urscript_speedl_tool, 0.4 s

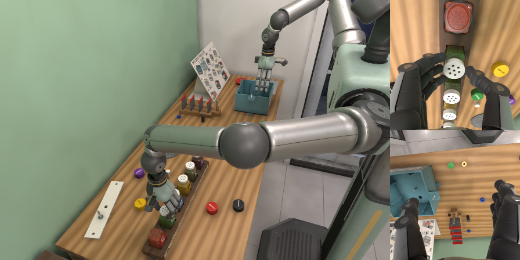R 320 589 1158, -1 100 0, -37 0 -93, 126, tips 0 -75 145, 23 74 147, 0 74 147, -23 74 147. L -146 743 533, 1 100 0, -93 1 35, 37, tips 0 27 145, 23 -23 146, 0 -28 147, -23 -22 146. Base. Camera 859, -3 60 80, 100 5 0

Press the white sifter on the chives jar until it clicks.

speedl(in_tool([0.000, 0.000, 0.000, 0.00, 0.00, 0.00]), a=5) # right
rq_move(0) # right
set_thumb([0.000, 0.000, 0.000]) # right
set_index([0.000, 0.000, 0.000]) # right
set_middle([0.000, 0.000, 0.000]) # right
set_ring([0.000, 0.000, 0.000]) # right
speedl(in_tool([0.000, 0.001, -0.022, 0.00, 0.00, 0.00]), a=5) # left
rq_move(155) # left
set_thumb([0.000, 0.019, 0.000]) # left
set_index([0.000, -0.024, 0.000]) # left
set_middle([0.000, -0.018, 0.000]) # left
set_ring([0.000, -0.029, 0.002]) # left
set_base([0.000, 0.000, 0.000])
